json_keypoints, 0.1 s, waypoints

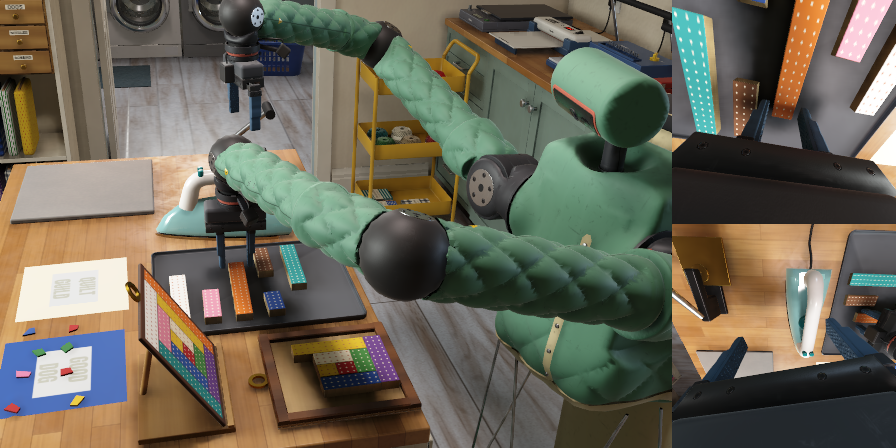R 527 -568 1135, 0 0 -100, 0 100 0, 110. L 637 -341 933, 0 -1 -100, 96 -27 1, 41. Camera 1068 863 1669, -42 -78 -46, -89 46 3
{"right": {"points": [527.7, -567.8, 1255.0, 527.5, -632.6, 1134.9, 527.5, -502.6, 1135.1]}, "left": {"points": [636.4, -340.3, 1052.9, 666.5, -349.3, 933.1, 607.5, -332.7, 932.7]}}

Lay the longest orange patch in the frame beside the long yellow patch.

{"right": {"points": [527.4, -567.5, 1255.2, 527.3, -632.4, 1135.1, 527.4, -502.4, 1135.2]}, "left": {"points": [637.4, -341.5, 1047.5, 666.5, -350.3, 927.4, 607.6, -333.0, 927.6]}}
